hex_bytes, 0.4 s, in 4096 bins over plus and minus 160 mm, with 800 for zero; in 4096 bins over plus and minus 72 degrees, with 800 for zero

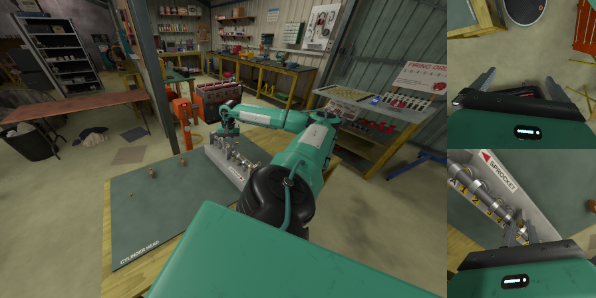R 23 489 646, 0 100 0, -100 0 -6, 22. L -419 95 -222, 1 100 0, 17 -1 -98, 110. Base. Head -66 38. Camera 670, 0 62 78, 100 0 0

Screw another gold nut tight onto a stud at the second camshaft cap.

7F77FA7FF800800569FEF800800800800800800000800800800800800
